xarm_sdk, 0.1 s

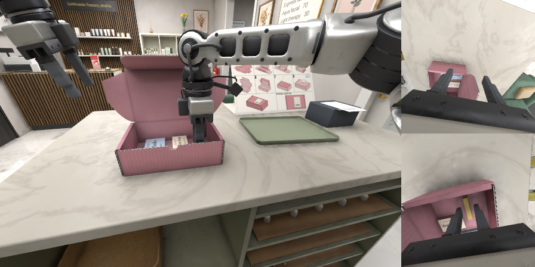R 468 -81 926, 1 0 -100, -100 2 -1, 27. L 542 180 1061, 17 -21 -96, 98 0 18, 68. Base. Head -12 27. Camera 130 -18 1122, 87 -18 -45, -20 -98 0
right.set_servo_cartesian([467.9, -80.9, 926.2, -179.7, 0.0, -91.3])
right.set_gripper_position(209)
left.set_servo_cartesian([541.8, 179.7, 1060.5, 169.6, 12.1, 88.1])
left.set_gripper_position(522)
base.move(0.0, 0.0, 0.0)
head.move(-11.6, 26.8)

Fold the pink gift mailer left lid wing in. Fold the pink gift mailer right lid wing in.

right.set_servo_cartesian([461.0, -87.0, 967.1, -172.0, 0.1, -90.8])
right.set_gripper_position(263)
left.set_servo_cartesian([541.6, 179.7, 1060.6, 169.6, 12.1, 88.1])
base.move(0.1, 0.0, 0.0)
